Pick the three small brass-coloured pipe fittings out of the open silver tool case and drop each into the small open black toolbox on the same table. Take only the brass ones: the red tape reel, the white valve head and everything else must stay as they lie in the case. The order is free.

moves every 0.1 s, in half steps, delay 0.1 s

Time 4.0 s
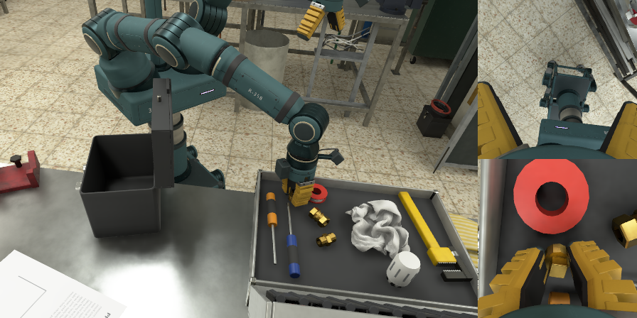C540 R542644391502600493533493406020e471574435 L555573461500600500423500436087e519517538

hold
R491480504
R484452511
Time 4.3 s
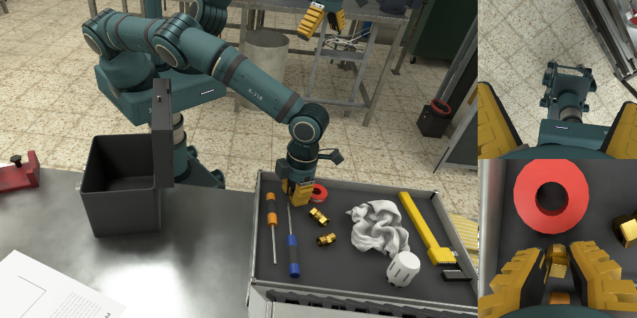C540 R542644391502600493533493406019e471574435 L555573461500600500423500436087e519517538

R474418519
R467406524
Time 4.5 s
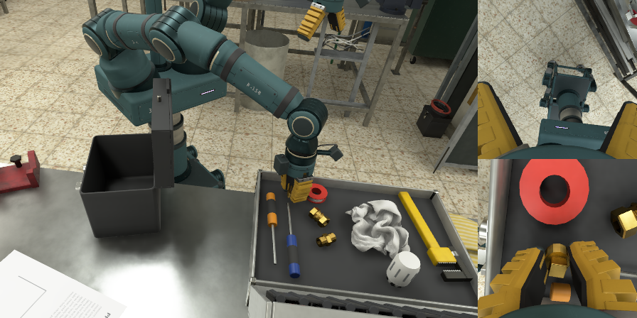C540 R541640392502600493533493406019e469568435 L555573461500600500423500436087e519517538

R466412520
R471432515
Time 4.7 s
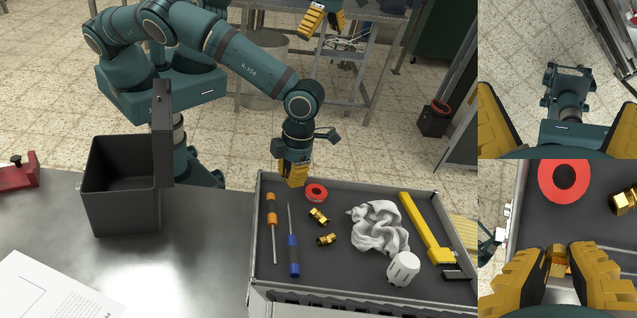C540 R537630394503600493533492406019e464559436 L555573461500600500423500436087e519517538

R484460507
R495486503
